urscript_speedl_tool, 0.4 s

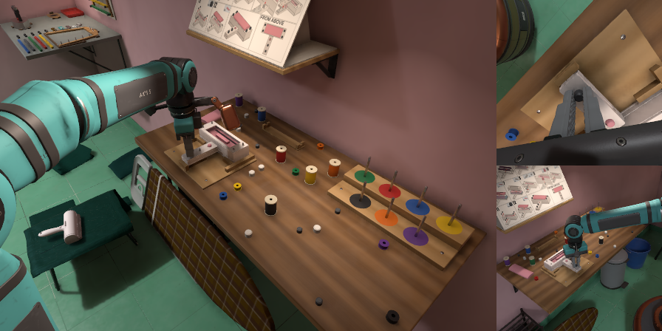R -183 533 729, 0 100 -1, -17 1 99, 12. Camera 588, -2 63 78, 100 3 0

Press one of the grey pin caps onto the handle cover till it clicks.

speedl(in_tool([0.000, -0.002, 0.021, 0.00, 0.00, 0.00]), a=5)
rq_move(254)
